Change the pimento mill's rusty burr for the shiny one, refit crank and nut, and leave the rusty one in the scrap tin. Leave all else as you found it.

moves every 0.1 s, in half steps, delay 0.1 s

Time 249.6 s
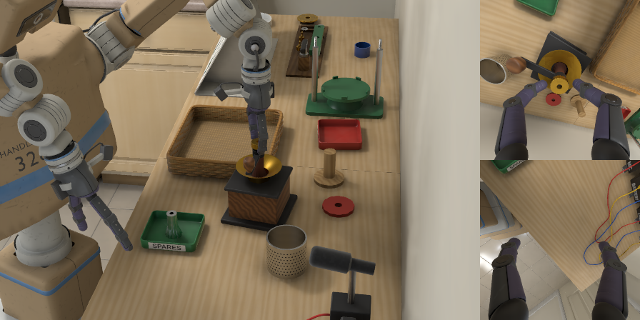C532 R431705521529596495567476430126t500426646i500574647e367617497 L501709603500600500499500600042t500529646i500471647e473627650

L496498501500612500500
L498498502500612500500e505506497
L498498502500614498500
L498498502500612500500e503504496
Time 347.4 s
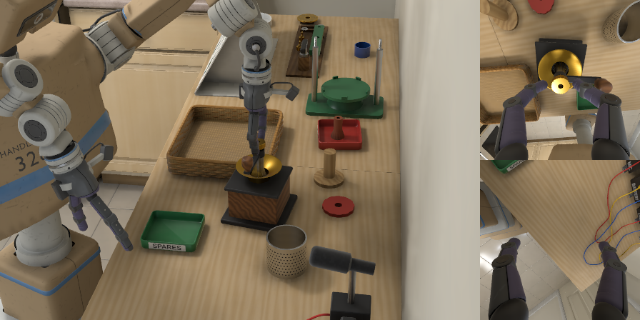C532 R431705521529596495567476430126t500426646i500574647e367617497 L501710603500600499486499401041t500529646i500471646e475630652

L498498500500386500500e499498492
L496498499500386502500
L496496501500384500500e497496492
L498498502500384500500
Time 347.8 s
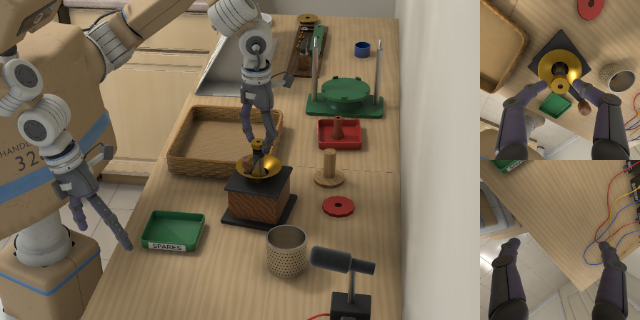C532 R431705521529596495567476430126t500426646i500574647e367616497 L501710603500600499569500428041t500529646i500471646e476631652

L498496502500386500500e497496492
L496498499500384502500
L496498499500384500500e499500492
L498498500500386500500e501502494
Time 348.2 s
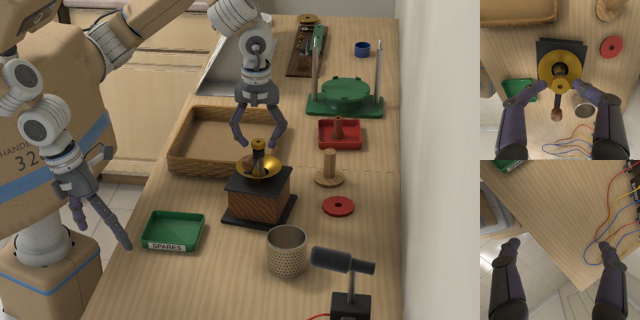C532 R431705521529596495567476430126t500426646i500574647e367616497 L501710603500600500600500500041t500529646i500471646e476631652

L498496502500386500500e499498494
L496498501500384500500e501500494
L496498501500386500500e499500494
L498498500500388500500e501502494
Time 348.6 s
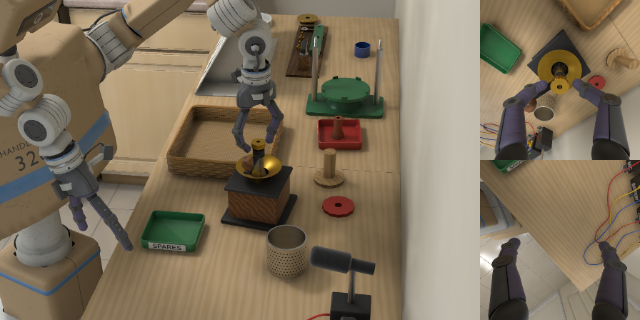C532 R431705521529596495567476430126t500426646i500574647e367616497 L501710603501600500569499572041t500529646i500471646e475630652

L498496500500386502500e503504494
L498498502500384502500e501502496
L498498502500384500500
L498498502500386498500t500495500i500505500e501500496
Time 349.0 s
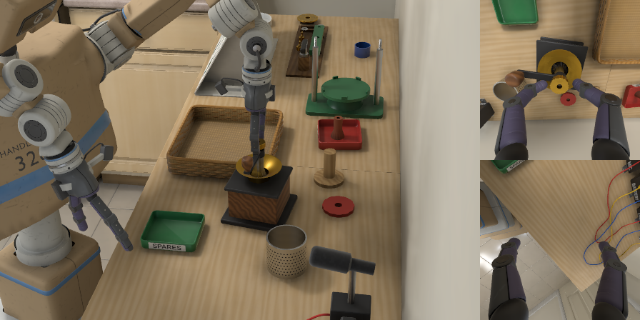C532 R431705521529596495567476430126t500426646i500574647e367616497 L501710603500600500496500600041t500529646i500471646e475631651

L496498501500386500500e501498496
L496496501500394500500e497496495
L496498499500432500500t500495500i500505500
L498496500500472500500i500505500
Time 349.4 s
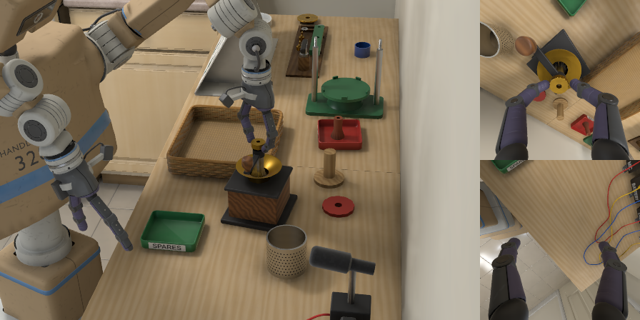C532 R431705521529596495567476430126t500426646i500574647e367616497 L501710603500600500433500575031t500524646i500476646e475630651

Lt500497499i500505499
Lt500487495i500520492
L498498502500508500500t500478490i500532484
L498498502498542500500t500478490i500533484
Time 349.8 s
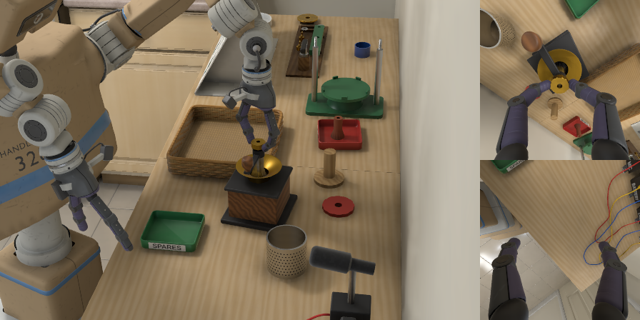C532 R431705521529596495567476430126t500426646i500574647e367616497 L501710603500600500433499574024t500520645i500480646e475630651

L496496501498582500500t500478490e491488495
L496496501500606498500
L496496501500610498500
L496496501500610500500t500479491
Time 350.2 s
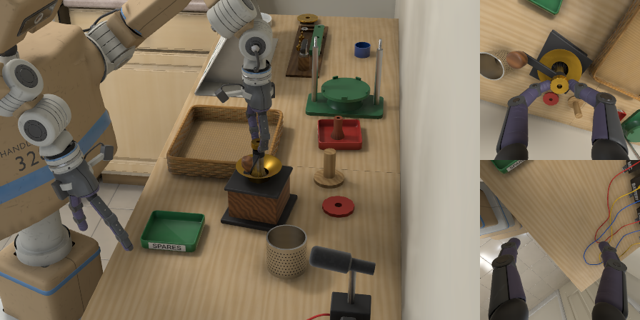C532 R431705521529596495567476430126t500426646i500574647e367616497 L501710603500600500492500600023t500519645i500480646e473628651

L496496501500608500500e503502494
L496496501500610500500
L496496501500610500500e505506495
L496496501500610498500
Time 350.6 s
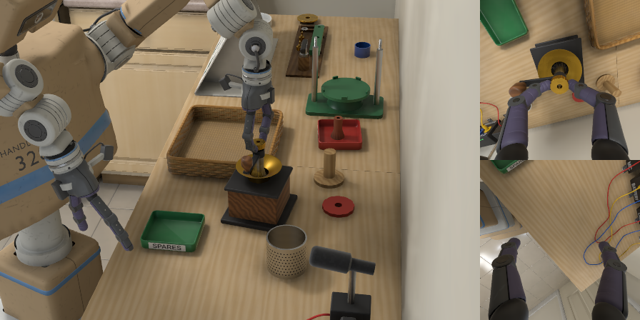C532 R431705521529596495567476430126t500426646i500574647e367616497 L501710603500600500563500578023t500519645i500480646e473627651

L496496501500610498500e503506496
L496496501500608500500
L496496501500608500500e505506495
L496496501500610500500
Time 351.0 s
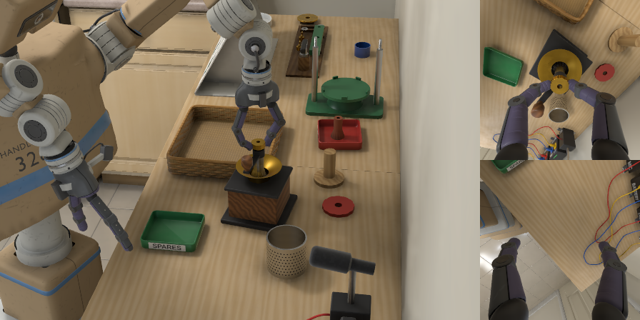C532 R431705521529596495567476430126t500426646i500574647e367616497 L501710603500600500599500512023t500520645i500480646e473628651

L495496503500608500500t500479491i500531485
L497496504500608498500e501502494
L497496504500610498500i500530486
L497498504500610500500e505506495
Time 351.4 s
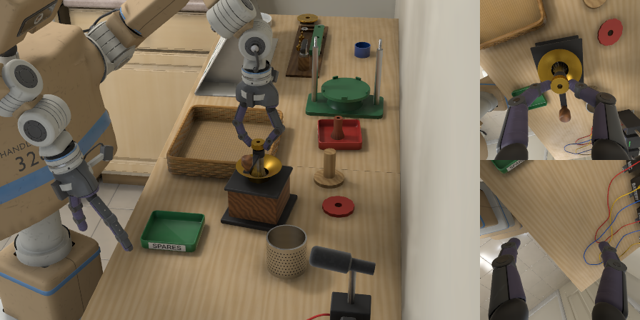C532 R431705521529596495567476430126t500426646i500574647e367616497 L501710603500600500579500439023t500520645i500480646e473627651

L497496504500608500500t500480492
L497496504500608500500i500529487e505506497
L497496504500610498500
L498498502500608498500e505506495
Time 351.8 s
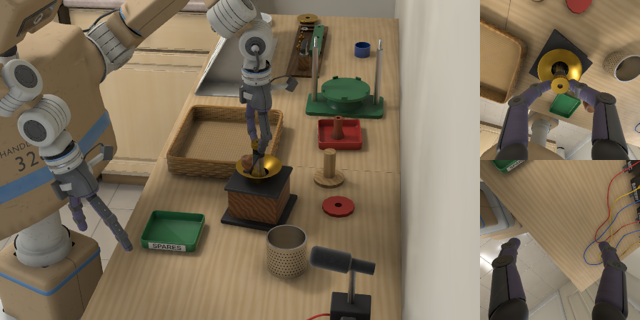C532 R431705521529596495567476430126t500426646i500574647e367616497 L501710603500600500516500401023t500520645i500481646e473628651

L498496502500606500500t500481492i500527488
L498496502500588500500i500526488e505506495
L498498502500570500500t500482493i500525489
L498498502500560500500
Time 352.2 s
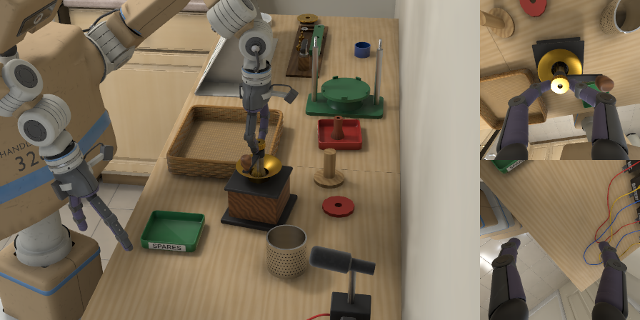C532 R431705521529596495567476430126t500426646i500574647e367616497 L501710603500600500455500411023t500520645i500480646e474628651

L498496502500558500500
L498496502500558498500
L500498500498558498500e505506497
L500498498500558500500
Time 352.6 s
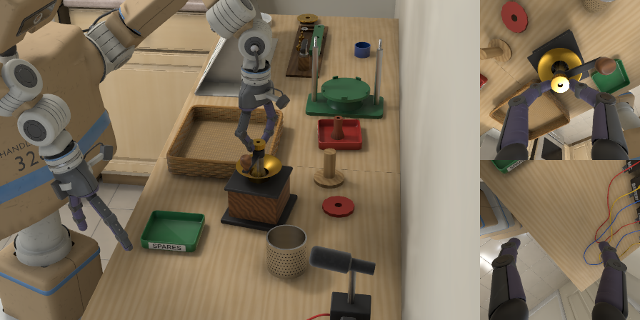C532 R431705521529596495567476430126t500426646i500574647e367616497 L501710603500600500423500436023t500520645i500481646e473627651

L500498500500554500500t500487495i500519493
L498496502500540500500t500495498i500506498
L498498502500520500500t500501500i500499500
L498498502500508500500t500503500i500497500
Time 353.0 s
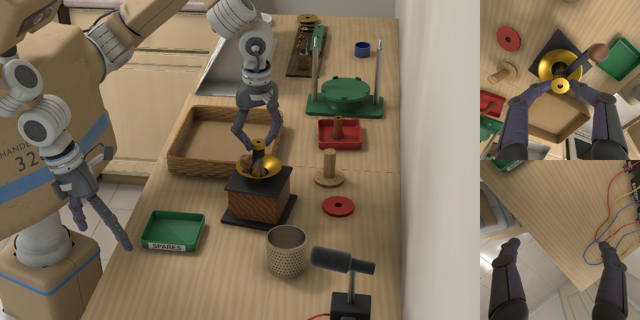C532 R431705521529596495567476430126t500426646i500574647e367617497 L501710603500600500409500459025t500522645i500480646e473627651

Lt500505500i500495500
Lt500505500i500494500
Lt500505500
L496494499t500506501i500493501
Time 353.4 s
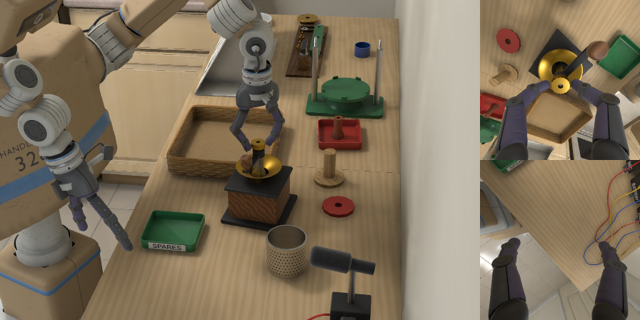C532 R431705521529596495567476430126t500426646i500574647e367617497 L501710603500600500408500460037t500527646i500474646e473627651

L496482499t500512501i500488501
L496466501t500510500
L491450505497506495500i500492500
L482440510493512489500
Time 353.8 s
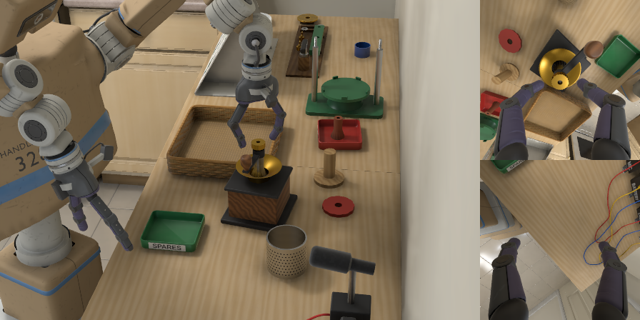C532 R431705521529596495567476430126t500426646i500574647e367617497 L501704603501600499408500461058t500538646i500463647e470624651

L458442524491520480500
L436452539489528476500
L421462547488534472500
L423468546490530472500e476506598
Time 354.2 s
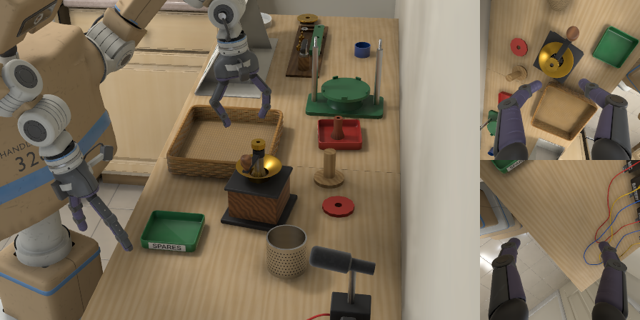C532 R431705521529596495567476430126t500426646i500574647e367617497 L490695610516598490403513478060t500539646i500462647e463619670

L440476536493522481500
L462484525497512492500
L480492511500504498500
hold
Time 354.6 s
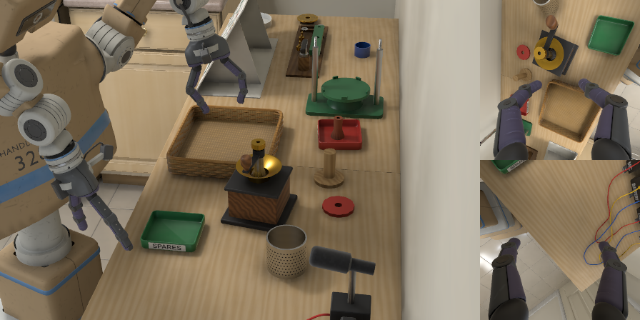C532 R431705521529596495567476430126t500426646i500574647e367617497 L482691615524596484403523488060t500539646i500462647e460621681

hold
hold
hold
hold
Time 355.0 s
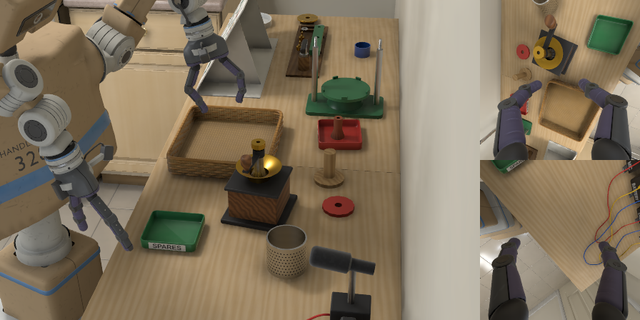C532 R431705521529596495567476430126t500426646i500574647e367617497 L482691615524596485403522487060t500539646i500462647e460621681

hold
hold
hold
hold
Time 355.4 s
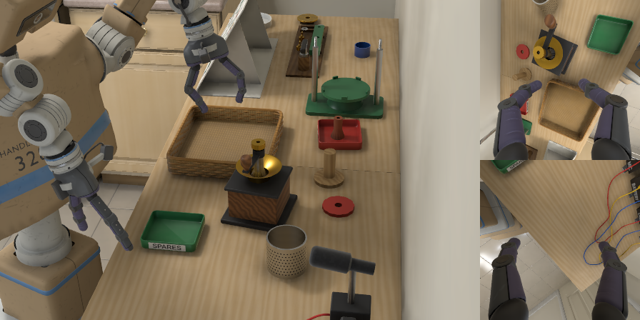C532 R431705521529596495567476430126t500426646i500574647e367617497 L482691615524596485403522487060t500539646i500462647e460621681

hold
hold
hold
hold
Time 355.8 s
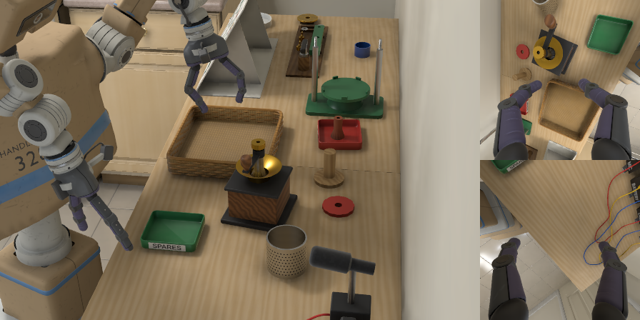C532 R431705521529596495567476430126t500426646i500574647e367617497 L482691615524596485403522487060t500539646i500462647e460621681

done
